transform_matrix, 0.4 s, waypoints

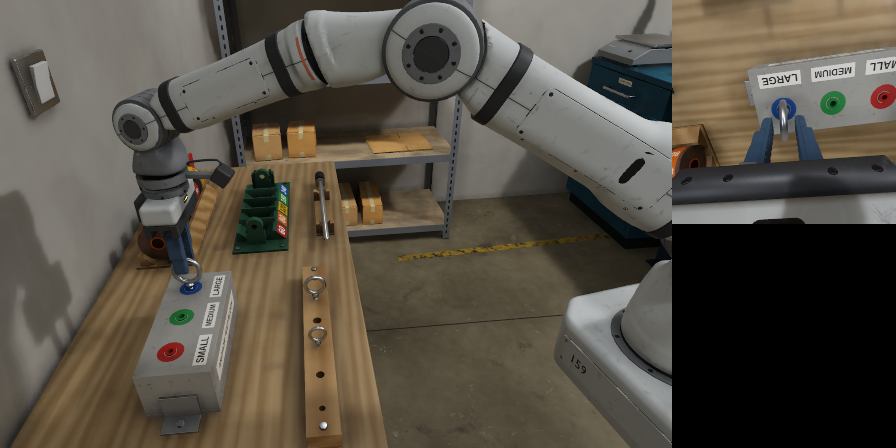R 688 -321 135, 0 0 -100, 22 98 0, 24. Base. Camera 588 312 535, -20 -84 -50, -97 25 -4
matrix: -0.976 0.218 0.003 0.688 0.218 0.976 0.003 -0.321 -0.002 0.003 -1.000 0.135; gripper: 0.024
base: 0.000 0.000 0.000

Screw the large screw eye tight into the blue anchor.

matrix: -0.965 -0.261 0.004 0.688 -0.261 0.965 0.000 -0.321 -0.004 -0.001 -1.000 0.135; gripper: 0.054
